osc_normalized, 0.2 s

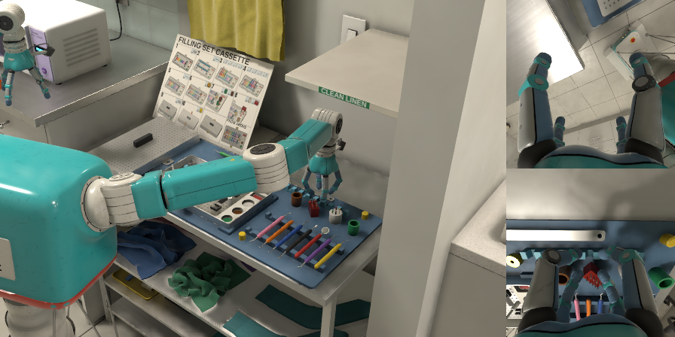R 512 -606 806, 0 0 -100, -89 -45 -1, 36, tips 0 -25 124, 24 0 123, 0 24 123, -24 0 123. L 410 249 1010, 0 0 -100, 0 -100 0, 126, tips 0 73 123, 73 0 123, 0 -73 123, -73 0 123. Base. Camera -861 -921 1789, 78 29 -55, 35 -94 0

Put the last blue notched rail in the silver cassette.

[-0.001, 0.000, -0.007, 0.000, 0.000, 0.000, 0.46, 0.000, 0.009, -0.003, 0.000, 0.000, 0.000, 0.000, -0.009, -0.003, 0.009, 0.000, -0.003, 0.000, 0.000, 0.000, 0.000, 0.000, 0.000, -1.00, 0.000, 0.000, 0.000, 0.000, 0.000, 0.000, 0.000, 0.000, 0.000, 0.000, 0.000, 0.000, 0.000, 0.000, 0.000]
